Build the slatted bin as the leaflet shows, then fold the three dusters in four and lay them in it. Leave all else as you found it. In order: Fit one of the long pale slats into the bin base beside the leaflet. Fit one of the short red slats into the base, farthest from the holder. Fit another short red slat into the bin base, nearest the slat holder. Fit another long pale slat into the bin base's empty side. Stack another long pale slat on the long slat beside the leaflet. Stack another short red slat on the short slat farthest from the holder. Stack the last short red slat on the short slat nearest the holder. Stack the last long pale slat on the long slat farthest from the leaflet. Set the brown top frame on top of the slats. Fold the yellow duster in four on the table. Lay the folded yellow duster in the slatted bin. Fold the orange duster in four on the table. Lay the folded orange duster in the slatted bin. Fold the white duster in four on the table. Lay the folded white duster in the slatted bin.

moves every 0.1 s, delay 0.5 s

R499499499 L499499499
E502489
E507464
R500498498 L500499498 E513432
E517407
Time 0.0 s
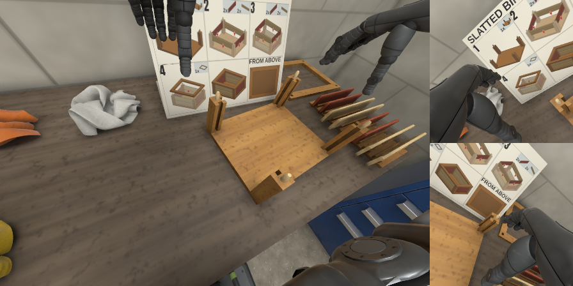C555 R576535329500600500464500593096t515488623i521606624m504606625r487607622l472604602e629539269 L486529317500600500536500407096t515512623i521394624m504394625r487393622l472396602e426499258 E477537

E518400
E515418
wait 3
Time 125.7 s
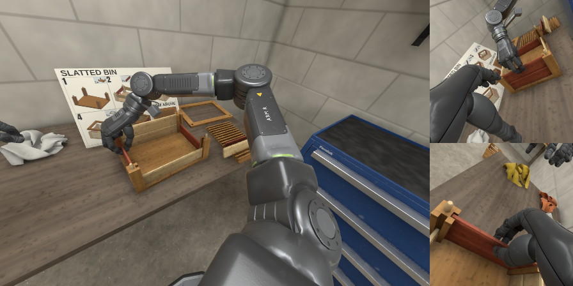C541 R433593340495600496421494439003t515538624i524556625m505557624r490543556l478542551e529533351 L393566300520594529446535423096t515512623i521394624m504394625r487393622l472396602e391567207 E446536

hold
hold
hold
Rt502513495i498493497m500493497
Rt500502500i500499500m500499500
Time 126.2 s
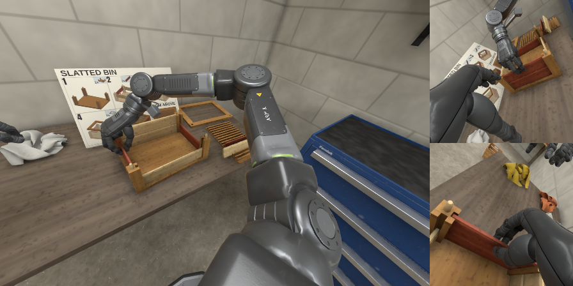C541 R433593340495600496421494439003t515538624i524556625m505557624r490543556l478542551e528533351 L393566300520594529446535423096t515512623i521394624m504394625r487393622l472396602e391568207 E446536

Rt500499500i500501500m500501500
Rt500499500i500501500m500501500
Rt500498500i500502500m500502500
Rt500498500i500502500m500502500
Rt501497500i500503500m500503500
hold
Rt501497500m500501500r500500503l500499501
Rm501499500r500498506l501498505
Rm501499500r500499504l500498504
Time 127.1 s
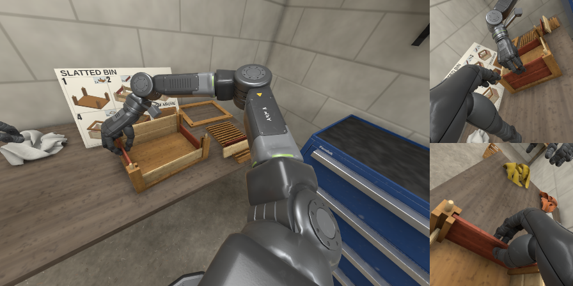C541 R433593340495600496421494439010t514535625i524559625m505560625r490543556l478542551e529533351 L393566300520594529446535423096t515512623i521394624m504394625r487393622l472396602e391567207 E446536

Rr500498506l500499503
Rl501499503
Rr500498503l501499503
Rr500500502
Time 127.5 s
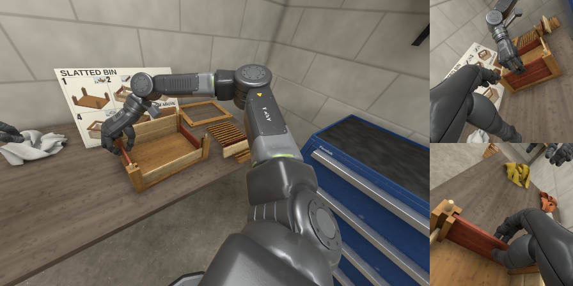C541 R433593340495600496421494439015t515532625i524562625m505562625r490542559l478540553e529533351 L393566300520594529446535423096t515512623i521394624m504394625r487393622l472396602e391567207 E446536

R500498498l500500502
R500490498
R501479499
R504466501500502501500
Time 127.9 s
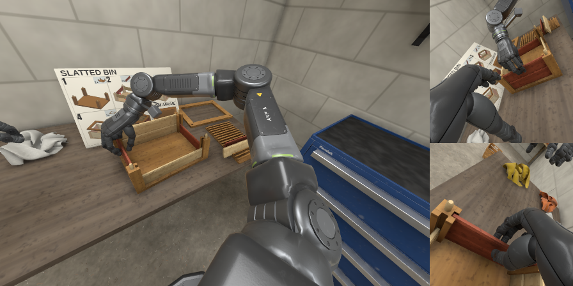C541 R433593340495600496421494439015t515532625i524562625m506561625r490540565l479538558e529533351 L393566300520594529446535423096t515512623i521394624m504394625r487393622l472396602e391567207 E446536

R510459503500505500500
R522468508500510500500
R533484513500516499500
R540497516500519499500
R541499517500520499500
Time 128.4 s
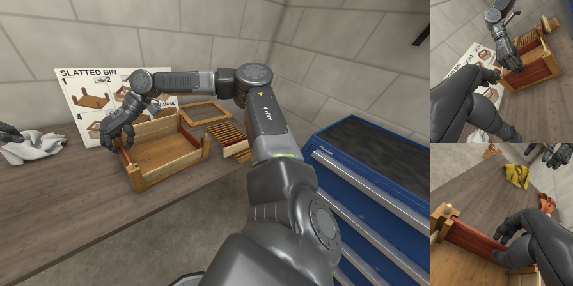C541 R434588340495600496421494439015t515532625i524562625m506561625r490540566l479538559e530531350 L393566300520594529446535423096t515512623i521394624m504394625r487393622l472396602e391567207 E446536

R541499517500520499500
R541499516500520499500
R540499515500519499500
R540499516500520498500
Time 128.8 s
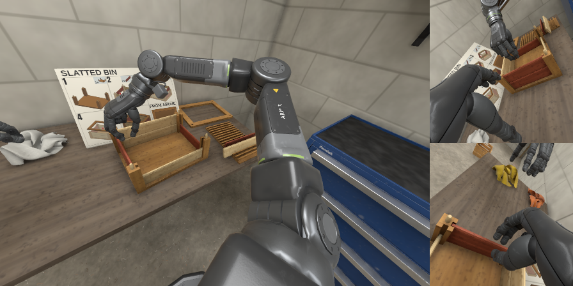C541 R443578344495600497412494453015t515532625i524562625m506561625r490540566l479538559e544528349 L393566300520594529446535423096t515512623i521394624m504394625r487393622l472396602e391568207 E446536

R540499517500520498500
R540499517500520499500
R540499516500520499500
R541499516500520498500
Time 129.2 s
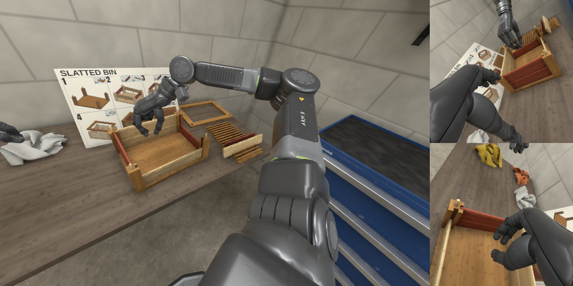C541 R459578351494600498403494478015t515532625i524562625m506561625r490540566l479538559e563534346 L393566300520594529446535423096t515512623i521394624m504394625r487393622l472396602e391568207 E446536

R541498517500520498500
R541498517500520498500
R541499517500520498500e510536488
R541499516500520498500e510531487
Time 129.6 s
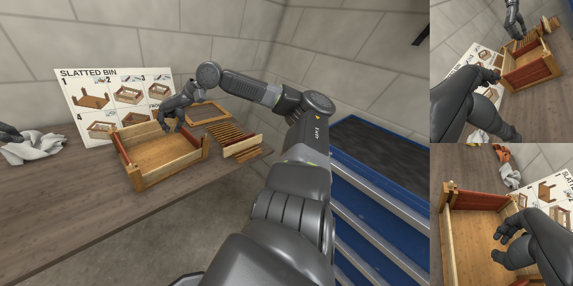C541 R475579358495600499400495506015t515532625i524562625m506561625r490540566l479539559e577549342 L393566300520594529446535423096t515512623i521394624m504394625r487393622l472396602e391568207 E446536

R541499517500519498500
R541498517500519498500
R541498517500520498500
R541498517500520498500
